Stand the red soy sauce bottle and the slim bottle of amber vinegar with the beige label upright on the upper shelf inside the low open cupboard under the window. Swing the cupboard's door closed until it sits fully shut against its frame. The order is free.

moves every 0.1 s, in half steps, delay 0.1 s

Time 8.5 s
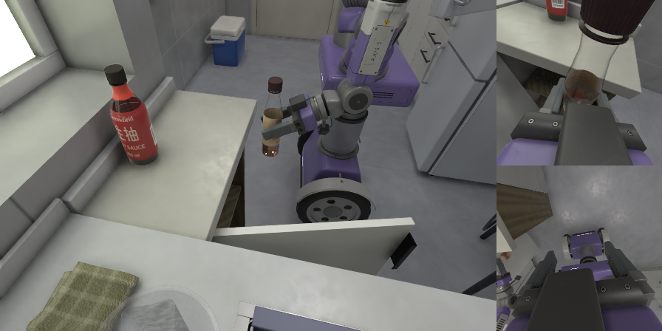C545 R501563517500600500514500599094e568504550 L508614397409542500500500600051e572517412

hold
R500500500
hold
hold
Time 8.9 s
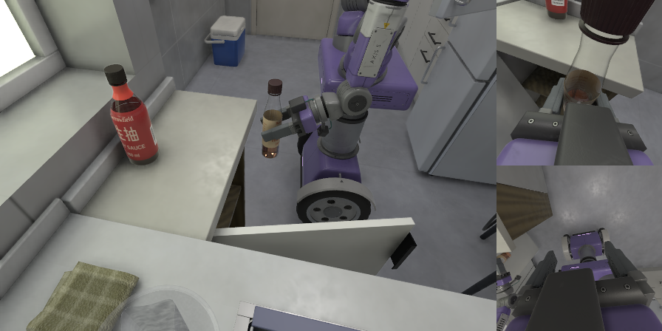C545 R501563517500600500514500599094e568505550 L508615397409542500500500600051e572517412

L500520500
L498542501500502500500
L495566498
L494584496500502500500
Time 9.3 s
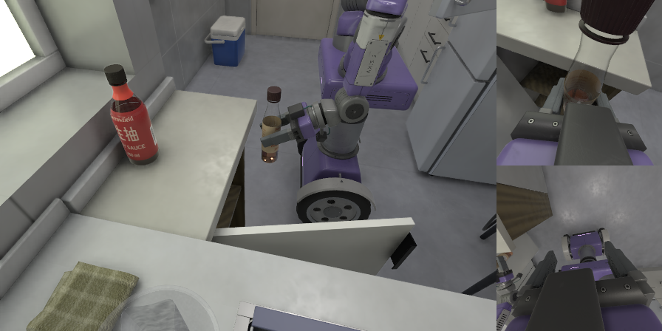C545 R501564517500600500514500599094e568505550 L507623397409542501501500600051e568525407

L496596500500504500500
L495598498
L495598498500502500500
L494598500
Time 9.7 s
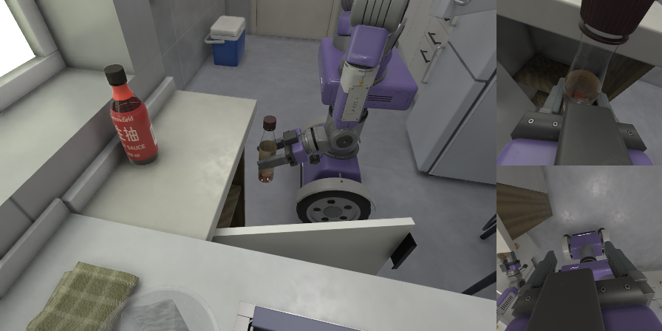C545 R501564517500600500514500599094e568505550 L506645396409542503503500600051e560545397

L486598502500502500500
L476596503500504500500
L461586509
L445576514499502498500
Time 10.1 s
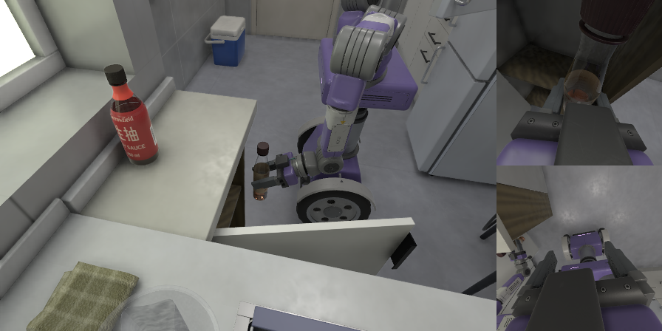C545 R501564517500600500514500599094e568505550 L500666397409542505506499600051e554567394

L430560518499502498500
L417544523500502500500
L409528526500502500500
L407518527
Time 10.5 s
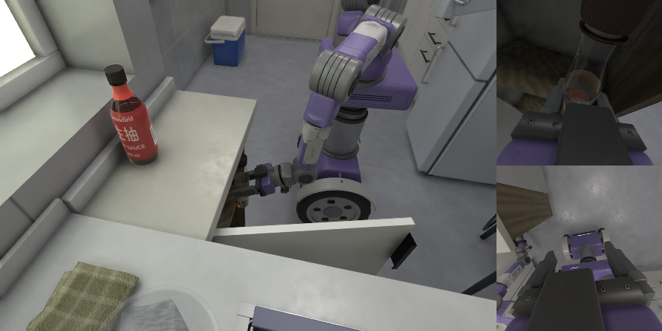C545 R501564517500600500514500599094e568505550 L483678402410542507508500600051e545579399

L413514524500502500500
L422514521
L445516514
L469520508
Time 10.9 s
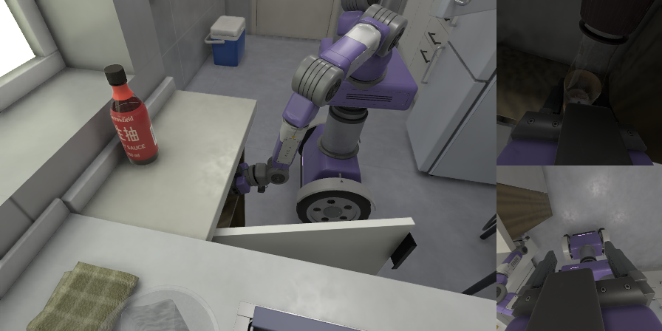C545 R501564517500600500514500599094e568505550 L466682406410542508509499600051e539585405

L486522503
L494520502
L498510501
L500502500
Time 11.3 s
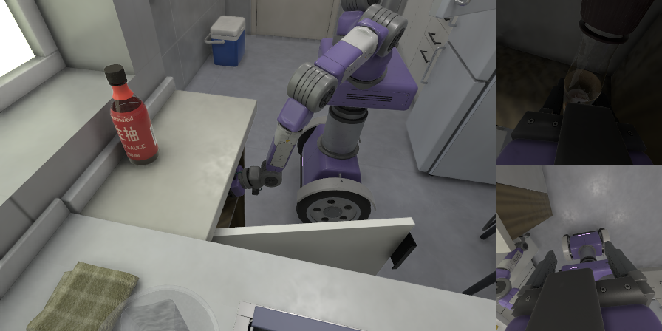C545 R501564517500600500514500599094e568505550 L464686407409542508509500600051e538589406

L502502499499500498500
hold
L500498500500500500500
hold
hold
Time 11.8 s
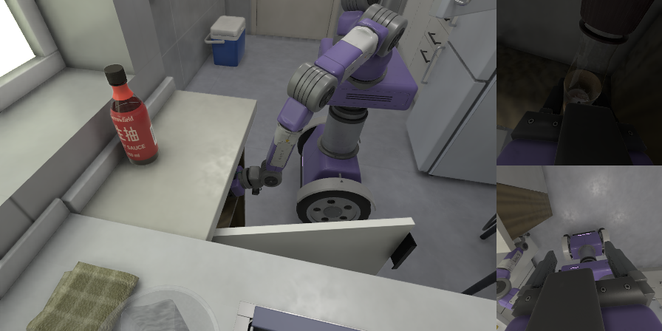C545 R501564517500600500514500599094e568505550 L464686407410542508509500600051e538589406

hold
L500500500500500500526
hold
hold
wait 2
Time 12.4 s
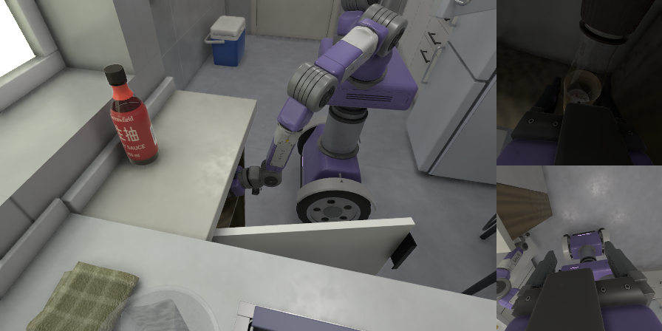C545 R501564517500600500514500599094e568505550 L464685407410542508509500600077e538589406

hold
hold
L518498497
L542496496
L570490491
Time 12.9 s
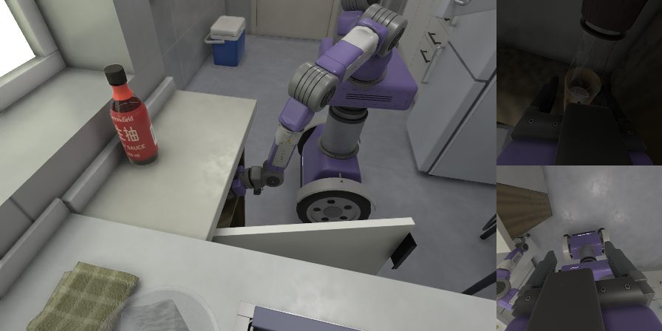C545 R501564517500600500514500599094e568505550 L468685406410542508508500600077e539588405

L588482488
L588464477500502500500
L577442467
L560426456
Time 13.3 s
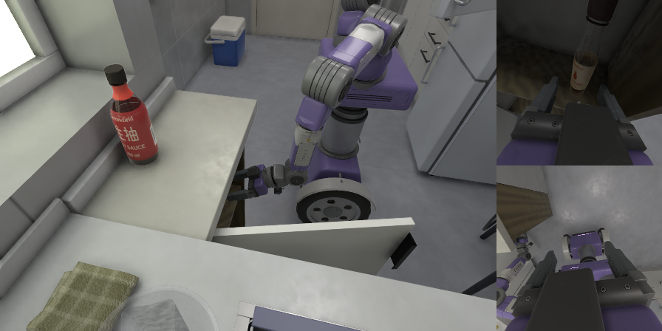C545 R501564517500600500514500599094e568505550 L487677402410542508509500600077e547578398

L549418450500502500500
L542414449500504500500
L540412449
L535410449
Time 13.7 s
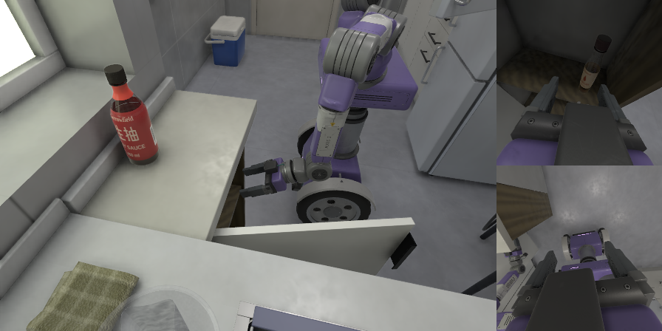C545 R501564517500600500514500599094e568505550 L497658391410543509510500599077e554559395

L529408449500502500517
L520404453
L512402456
L503400460
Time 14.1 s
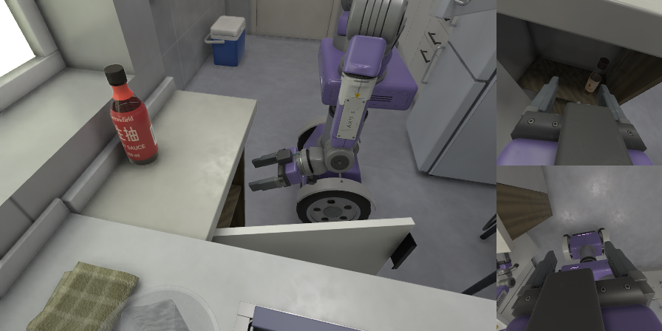C545 R501564517500600500514500599094e568505550 L502637380410543510511500599085e562541398

L494398464
L488398464
L482398466
L466402470
